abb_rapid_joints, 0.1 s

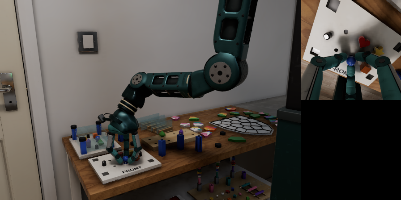R joints -17 -1 87 38 -70 108, 368 156 36, 1 0 -100, -15 -99 0, 20, tips 0 -18 152, 16 9 152, -16 9 152. Torso joints 806. Base. Camera -234 516 381, 77 -60 -22, -62 -78 -3
MoveAbsJ [-17.2,-0.8,87.0,37.8,-70.3,107.9], vmax, fine, tool0;
g_MoveTo 20.0;
Set_thumb [0.0,-17.6,152.4];
Set_index [16.2,9.4,152.5];
Set_middle [-16.1,9.3,152.4];
Set_torso [805.9];
Set_base [0.0,0.0,0.0];

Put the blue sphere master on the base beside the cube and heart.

MoveAbsJ [-17.2,-0.9,87.7,37.7,-70.8,108.3], vmax, fine, tool0;
g_MoveTo 25.8;
Set_thumb [0.0,-21.7,152.4];
Set_index [19.2,10.9,152.5];
Set_middle [-19.1,10.8,152.5];
